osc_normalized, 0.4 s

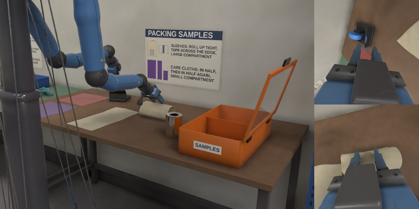R 597 -219 98, 77 0 -63, 0 -100 0, 43. L 653 136 181, 53 21 -82, -76 -30 -57, 34. Base. Camera -868 -1178 560, 80 53 -27, 55 -83 0

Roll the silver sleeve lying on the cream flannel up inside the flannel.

[0.183, -0.001, -0.067, 0.000, 0.000, 0.000, 0.09, 0.000, 0.000, 0.000, 0.000, 0.000, 0.000, 0.28, 0.000, 0.000, 0.000]
